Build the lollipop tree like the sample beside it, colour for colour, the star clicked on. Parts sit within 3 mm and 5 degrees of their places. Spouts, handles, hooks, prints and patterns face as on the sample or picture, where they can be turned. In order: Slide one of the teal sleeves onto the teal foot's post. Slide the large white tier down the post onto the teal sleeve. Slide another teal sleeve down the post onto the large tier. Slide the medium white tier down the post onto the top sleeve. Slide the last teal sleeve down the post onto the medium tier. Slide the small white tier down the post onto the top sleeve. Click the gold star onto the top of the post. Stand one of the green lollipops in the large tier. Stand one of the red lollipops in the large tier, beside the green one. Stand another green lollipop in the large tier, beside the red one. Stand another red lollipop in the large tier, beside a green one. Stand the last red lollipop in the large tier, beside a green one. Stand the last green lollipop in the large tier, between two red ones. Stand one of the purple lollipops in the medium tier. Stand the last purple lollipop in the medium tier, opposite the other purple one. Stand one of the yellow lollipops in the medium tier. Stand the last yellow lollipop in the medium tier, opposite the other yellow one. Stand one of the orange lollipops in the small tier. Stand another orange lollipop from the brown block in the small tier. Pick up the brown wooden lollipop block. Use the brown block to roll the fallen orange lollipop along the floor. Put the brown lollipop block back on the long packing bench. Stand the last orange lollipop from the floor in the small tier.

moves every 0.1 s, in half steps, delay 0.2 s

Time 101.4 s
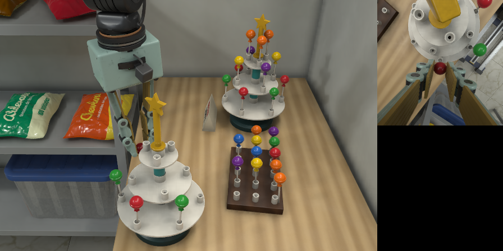C536 R474634419506600501411506454025e441454356

R500506500
hold
hold
hold
hold
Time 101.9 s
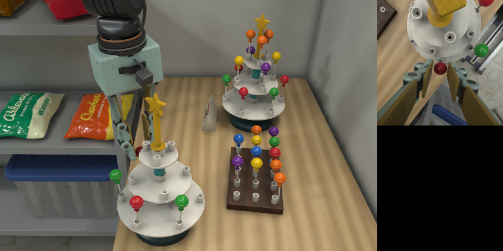C536 R474636419506600501411506454032e441455357

R500482500
R504462501
R529454506500498500500
R562462513501494502500
R589480517499492502500
R599494518498494501500
